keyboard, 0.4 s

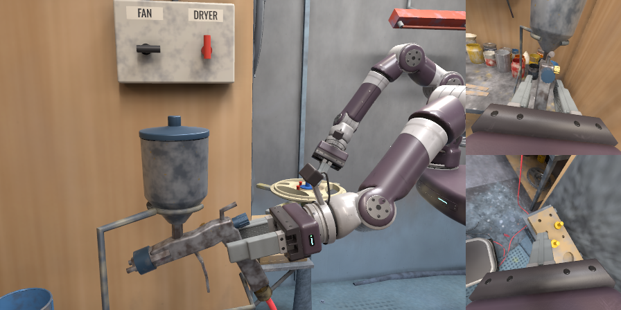R 257 286 1057, -49 75 -44, -87 -44 21, 0. L 1 235 509, -97 18 -16, -16 0 99, 44. Base. Camera 473, 0 19 98, 100 0 0

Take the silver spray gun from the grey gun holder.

L> a36 f5 s6
